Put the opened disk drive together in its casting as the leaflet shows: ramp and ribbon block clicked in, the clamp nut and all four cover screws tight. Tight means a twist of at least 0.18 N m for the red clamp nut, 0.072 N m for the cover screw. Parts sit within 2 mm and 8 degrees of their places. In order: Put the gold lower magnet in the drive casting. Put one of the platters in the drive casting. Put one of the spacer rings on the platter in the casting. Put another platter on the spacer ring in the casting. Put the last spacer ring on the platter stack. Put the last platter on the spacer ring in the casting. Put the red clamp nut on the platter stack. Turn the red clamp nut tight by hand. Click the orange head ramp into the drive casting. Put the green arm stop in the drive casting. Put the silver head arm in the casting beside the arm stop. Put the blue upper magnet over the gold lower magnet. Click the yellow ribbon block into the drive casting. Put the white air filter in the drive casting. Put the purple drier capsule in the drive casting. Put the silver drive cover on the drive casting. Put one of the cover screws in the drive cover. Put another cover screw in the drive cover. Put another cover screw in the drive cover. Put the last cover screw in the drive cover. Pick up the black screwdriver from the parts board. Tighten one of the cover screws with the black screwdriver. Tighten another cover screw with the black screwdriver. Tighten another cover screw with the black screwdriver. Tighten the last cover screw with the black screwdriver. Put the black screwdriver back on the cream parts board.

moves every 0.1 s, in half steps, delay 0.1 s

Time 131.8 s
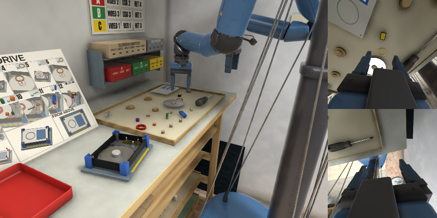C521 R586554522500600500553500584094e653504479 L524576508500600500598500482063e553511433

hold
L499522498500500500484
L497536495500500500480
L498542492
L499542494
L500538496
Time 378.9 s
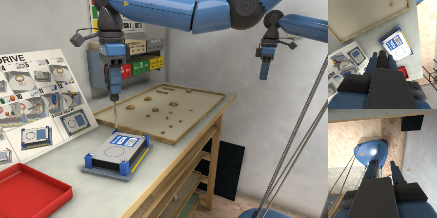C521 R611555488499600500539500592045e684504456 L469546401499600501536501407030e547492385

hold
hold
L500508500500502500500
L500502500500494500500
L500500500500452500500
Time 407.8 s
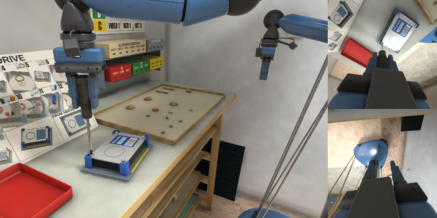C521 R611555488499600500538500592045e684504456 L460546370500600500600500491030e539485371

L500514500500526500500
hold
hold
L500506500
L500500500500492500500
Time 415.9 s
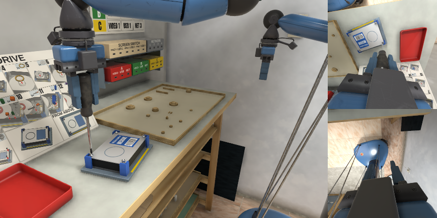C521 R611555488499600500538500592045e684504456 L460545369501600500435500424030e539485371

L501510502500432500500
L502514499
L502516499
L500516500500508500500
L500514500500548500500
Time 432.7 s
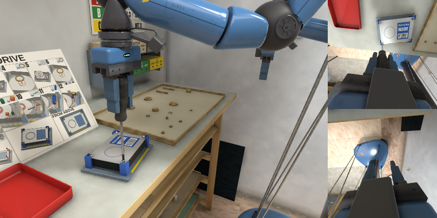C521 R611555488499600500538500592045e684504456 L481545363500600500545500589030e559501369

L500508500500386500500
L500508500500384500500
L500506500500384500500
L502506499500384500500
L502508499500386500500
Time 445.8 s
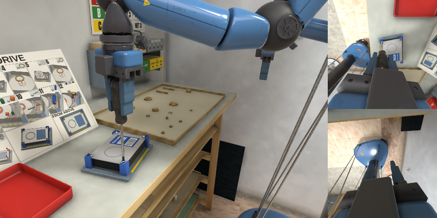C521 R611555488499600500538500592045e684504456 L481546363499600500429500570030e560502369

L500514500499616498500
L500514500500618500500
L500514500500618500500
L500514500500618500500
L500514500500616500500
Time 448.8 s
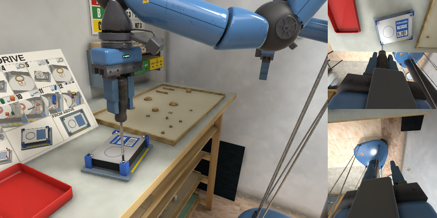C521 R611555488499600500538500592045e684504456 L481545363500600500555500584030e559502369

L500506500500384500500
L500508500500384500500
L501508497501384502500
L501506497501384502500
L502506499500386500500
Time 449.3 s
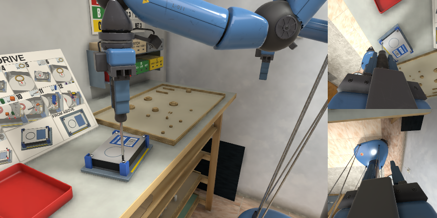C521 R611555488499600500538500592045e684504456 L481545363499600499450500587030e559502369

L500506500500386500500
L500508500500386500500
L500508500500384500500
L500506500500384500500
L501506502501386502500
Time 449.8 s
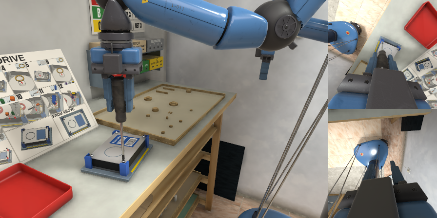C521 R611555488499600500538500592045e684504456 L481545363500600499400500495030e559501369

L503508501501394502500
L502512499500434500500
L500514500500476500500
L500516500
L500516500500508500500
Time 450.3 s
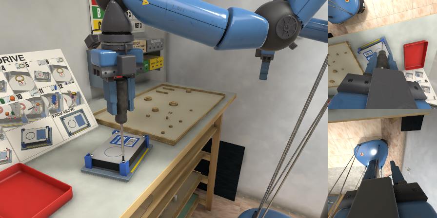C521 R611555488499600500538500592045e684504456 L481546363500600500422500438030e559502369

L500514500500548500500
L500514500500592500500
L500514500500612500500
L500514500500616500500
L500514500500618500500
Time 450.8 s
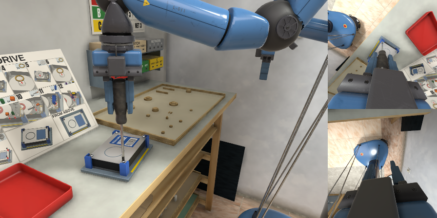C521 R611555488499600500538500592045e684504456 L481546363500600500400500500030e559502369

L500514500500618500500
L500514500500618500500
L500514500499618498500
L500514500499616498500
L500514500500616500500
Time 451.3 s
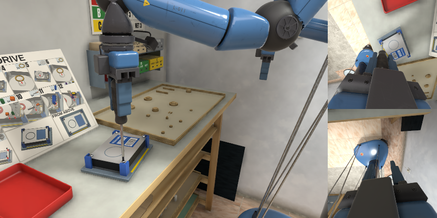C521 R611555488499600500539500592045e684504456 L481546363500600500455500589030e559502369

L500514500500618500500
L500514500500618500500
L500514500500618500500
L500514500500616500500
L500514500500616500500
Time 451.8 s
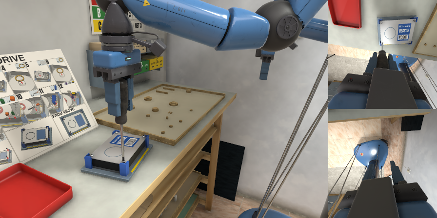C521 R611555488499600500538500592045e684504456 L481546363499600500559500581030e559502369

L500514500500618500500
L500514500500618500500
L500514500500618500500
L500514500500618500500
L500514500500618500500
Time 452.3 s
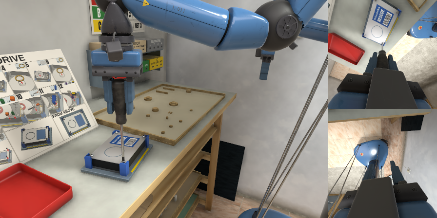C521 R611555488499600500538500592045e684504456 L481546363500600500599500485030e559502369

L500514500500616500500
L500514500500608500500
L500514500500568500500
L500514500500526500500
hold
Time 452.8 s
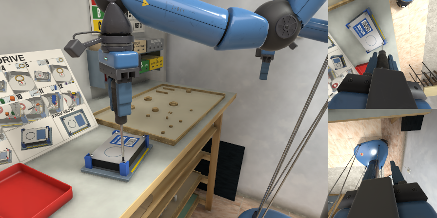C521 R611555488499600500538500592045e684504456 L481547363500600500555500416030e559501369

hold
L500506500
L500500500500492500500
L500498500500452500500
L500500500500410500500
L503504501500390500500
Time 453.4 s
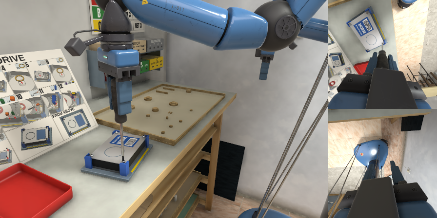C521 R611555488499600500538500592045e684504456 L480546363500600500566500425030e559502369

L501506502500386500500
L500508500500384500500
L500508500500384500500
L500508500500386500500
L500506500500386500500
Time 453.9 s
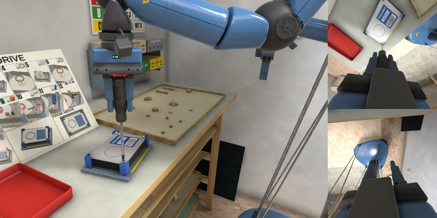C521 R611554488499600500538500592045e684504456 L481545363500600500597500523030e559502369

L500506500500384500500
L500506500500384500500
L500508500500384500500
L500508500500386500500
L500508500500386500500
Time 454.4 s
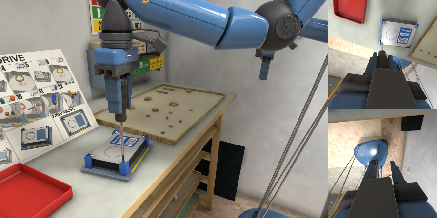C521 R611555488499600500538500592045e684504456 L481545363500600500524500597030e559502369

L499506498500384500500
L501506497500384500500
L502506499500386500500
L503508501501386502500
L500508500501384502500
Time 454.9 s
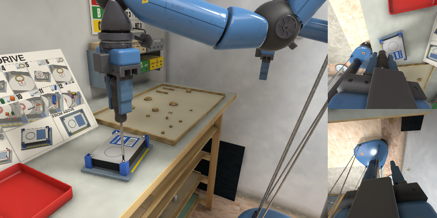C521 R611555488499600500538500592045e684504456 L481545363500600500425500566030e559501369

L500506500500384500500
L500506500500386500500
L500508500500384500500
L502508499500392500500
L500510500500434500500
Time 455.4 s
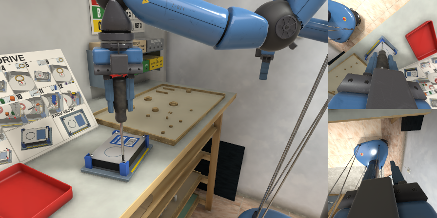C521 R611555488499600500538500592045e684504456 L481545363500600500407500464030e559502369

L500514500500478500500
L500516500
L500516500500508500500
L500516500500546500500
L500516500500588500500
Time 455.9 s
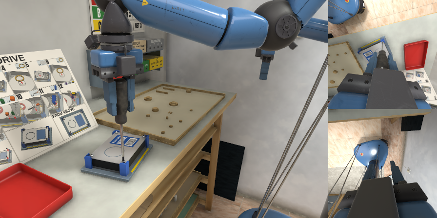C521 R611554488499600500538500592045e684504456 L481546363500600500420500440030e559501369

L500514500500608500500
L500514500500612500500
L500514500500614500500
L500514500500614500500
L500514500500614500500
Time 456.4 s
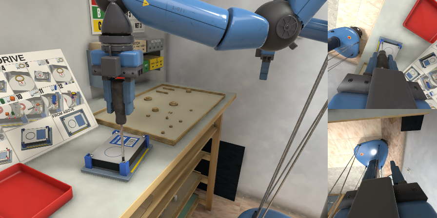C521 R611555488499600500538500592045e684504456 L481547363500600500405500530030e559502369

L500514500500612500500
L500514500500612500500
L500514500500614500500
L500514500500614500500
L500514500500614500500
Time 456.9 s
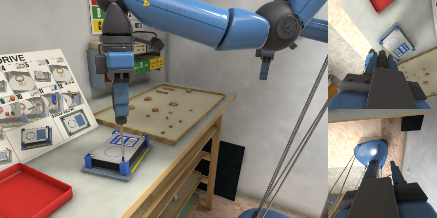C521 R611555488499600500538500592045e684504456 L481547363499600500480500598030e559502369

L500514500500612500500
L500514500500612500500
L500514500500614500500
L500514500500614500500
L500514500500614500500
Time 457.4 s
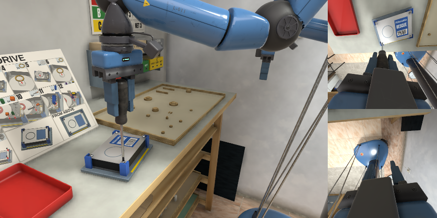C521 R611555488499600500538500592045e684504456 L481547363500600500575500566030e559502369

L500514500500614500500
L500514500500612500500
L500514500500614500500
L500514500500614500500
L500514500500610500500
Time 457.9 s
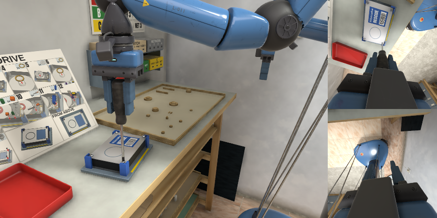C521 R611555488499600500538500592045e684504456 L481547363500600500594500467030e559502369

L500514500500586500500
L500514500500556500500
L500514500500532500500
hold
hold
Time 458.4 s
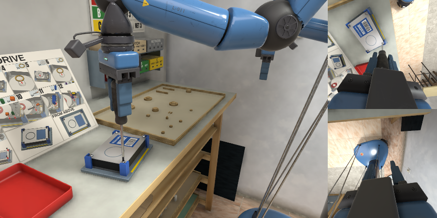C521 R611555488499600500538500592045e684504456 L481547363500600500556500417030e559502369

L500512500500496500500
L500508500500484500500
L501498502500478500500
L502490506500474500500
L504490513500450500500
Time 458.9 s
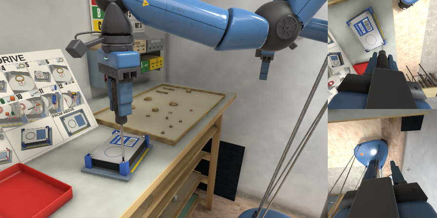C521 R611555488499600500539500592045e684504456 L481546363500600500563500422030e559502369

L509498520500424500500
L510502524500412500500
L508504525500410500500
L507504523500410500500
L507504523500408500500
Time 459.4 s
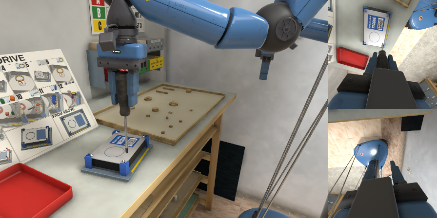C521 R611554488499600500538500592045e684504456 L482543369500600500598500479030e561502371

L507504523502408499500
L507504523502408499500
L509506522500408500500
L509506522500410500500
L507506523500410500500
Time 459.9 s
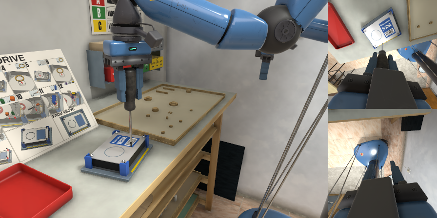C521 R611555488499600500538500592045e684504456 L484543375500600500579500562030e562504373

L507506523500408500500
L509508522500408500500
L509508522502408499500
L507506521502408499500
L507506521500410500500
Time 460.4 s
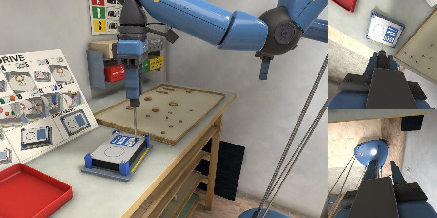C521 R611555488499600500538500592045e684504456 L486543381500600500504500600030e564504375

L507508523500410500500
L507508523500408500500
L507506521500408500500
L509506520500408500500
L509508520500408500500
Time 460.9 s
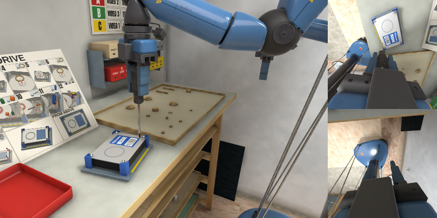C521 R611555488499600500538500592045e684504456 L488543387500600500426500568030e565505378

L507508523500408500500
L507506523500412500500
L508508518500420500500
L506512513500442500500
L502512508501468502500
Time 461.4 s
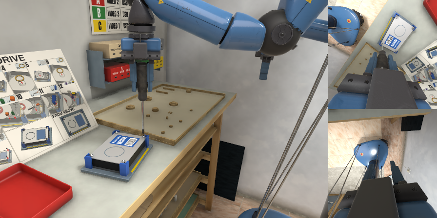C521 R611555488499600500538500592045e684504456 L490543393500600499400500491030e566505380

L501510504501486502500
hold
hold
hold
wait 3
L499510503500548500500
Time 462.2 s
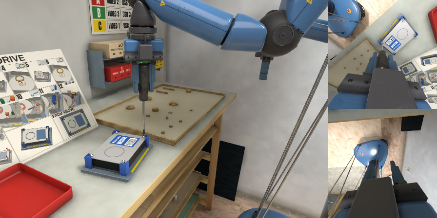C521 R611555488499600500538500592045e684504456 L491543394500600500403500476030e567506380

L497512505499596498500
L497512505499610498500
L499510503502612499500
L500508500502612499500
L502508499500612500500
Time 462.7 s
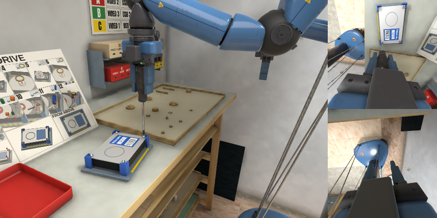C521 R611555488499600500538500592045e684504456 L490544395500600500420500560030e566505380

L500508500500614500500
L500510500500606500500
L500512500500564500500
L500516500500522500500
L500516500
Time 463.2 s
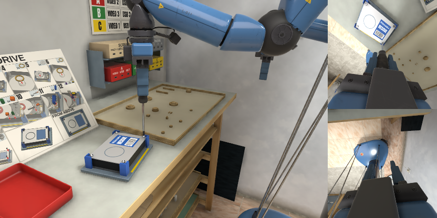C521 R611555488499600500538500592045e684504456 L490545395500600500490500599030e566505380

L502516499500508500500
L502516499500544500500
L502516499500584500500
L500516500500602500500
L500514500500606500500
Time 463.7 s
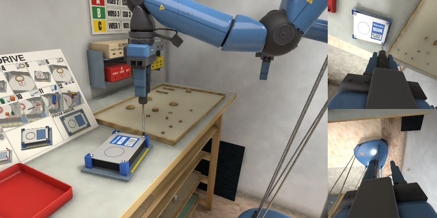C521 R611555488499600500538500592045e685504456 L490546395500600500532500595030e567505380

L500514500498606501500
L500514500498606501500
L500514500500606500500
L499514498500606500500
L499514498500604500500
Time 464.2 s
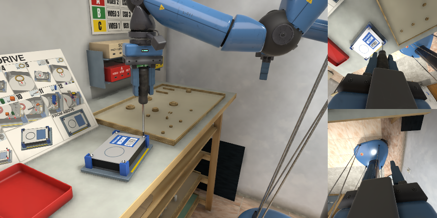C521 R611555488499600500538500592045e684504456 L490546395500600500597500523030e567505380

L500514500500604500500
L500514500500606500500
L500514500500606500500
L500514500500606500500
L500514500500606500500
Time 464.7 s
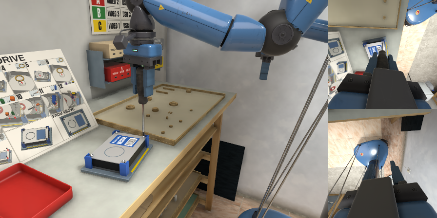C521 R611555488499600500538500592045e684504456 L490546395500600500572500431030e566505380

L500514500500606500500
L500514500500600500500
L499514498500562500500
hold
hold
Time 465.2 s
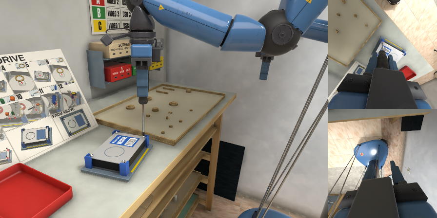C521 R611555488499600500539500592045e684504456 L490546395500600500503500400030e566505380

L500514500500500500500
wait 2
L500508500
L500502500500492500500
L500500500500450500500
L500500500501408502500
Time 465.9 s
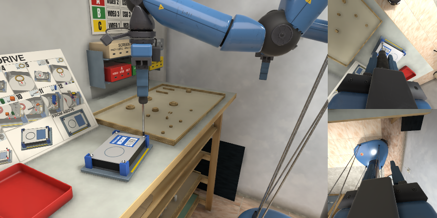C521 R611555488499600500538500592045e684504456 L490545395500600500510500400030e566505380

L500504500501388502500
L502506499500386500500
L500506500500384500500
L498506501500384500500
L498506501500386500500
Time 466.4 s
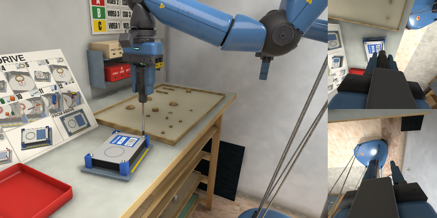C521 R611554488499600500538500592045e684504456 L490545395500600500592500460030e567506380

L500508500500386500500
L502508499500386500500
L502506499500384500500
L500506500500384500500
L500506500500386500500
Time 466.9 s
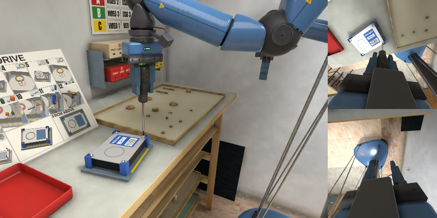C521 R611555488499600500538500592045e684504456 L490545395500600500578501563030e567505380

L500508500500384500500
L500508500500384500500
L500508500500386500500
L502506499500386500500
L502506499501384502500
